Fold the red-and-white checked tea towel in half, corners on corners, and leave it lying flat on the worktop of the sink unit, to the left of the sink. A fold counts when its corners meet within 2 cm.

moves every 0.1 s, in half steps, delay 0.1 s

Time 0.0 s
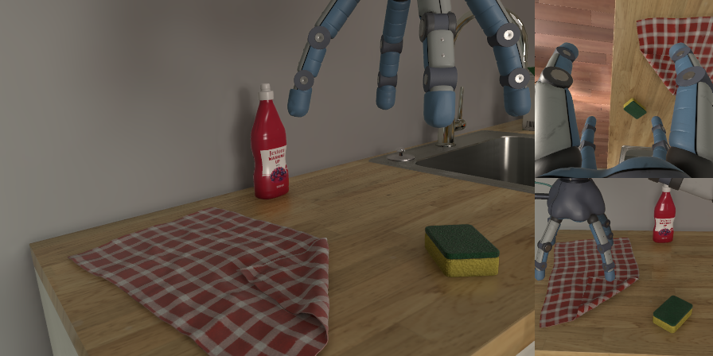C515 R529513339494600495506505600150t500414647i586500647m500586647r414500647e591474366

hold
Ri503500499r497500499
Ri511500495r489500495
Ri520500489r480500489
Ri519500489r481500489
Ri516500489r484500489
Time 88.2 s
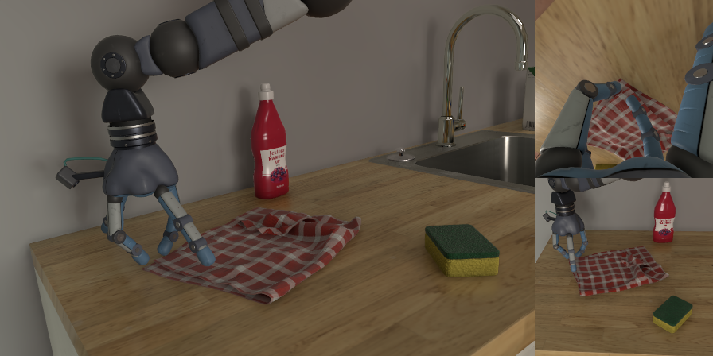C515 R459565394503600501565497576017t500483647i614500630m500517647r386500629e519480396

hold
R500506502498500500500
R502512502
R502510502
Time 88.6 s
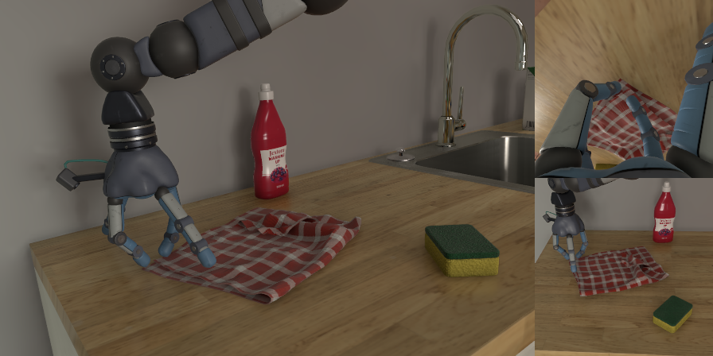C515 R459566394503600500565498576017t500483647i614500630m500517647r386500629e519479396

R502508500
hold
R500502500
R500502500
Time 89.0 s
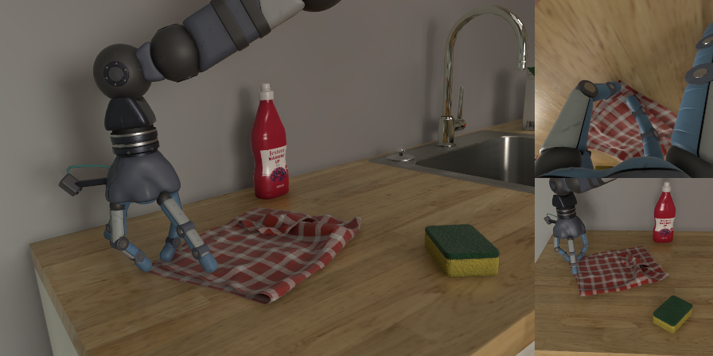C515 R459567394503600500565498576017t500483647i614500630m500516646r386500629e518478396

hold
hold
R498502498t500504500m500497500
R496502496502500498500t500506497m500492496
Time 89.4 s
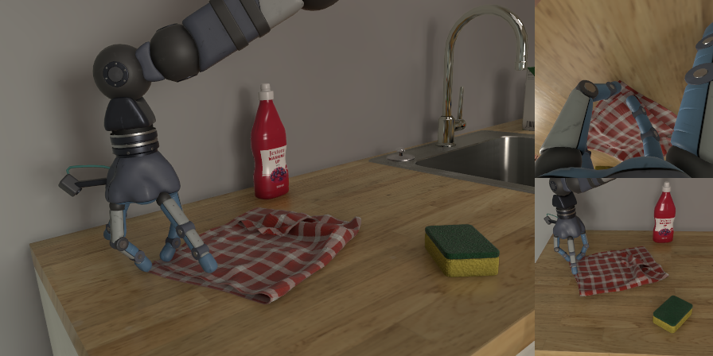C515 R459568394503600500565498576016t500484647i614500630m500516646r386500629e518477396

R496502496t500517491i498500501m500476486r505500504
R498500496500500498500t500524483i495500504m500465474r506500505e474458498
Rt500519487i493500506m500474480r506500505e484472499
Rt500515489i494500504m500479484r506500505
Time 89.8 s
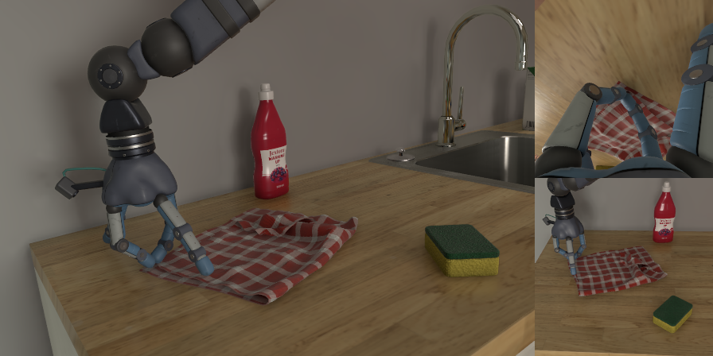C515 R458568393505600500565497576000t500494642i606500636m500503640r391500634e512469395

Rt500493504i508500493m500510506r495500495
Rt500501500i508500493m500499500r496500497
Rt500509494i500500499m500487492r502500501
R500498500500498500500t500492502i504500496m500510504r496500497e508514499
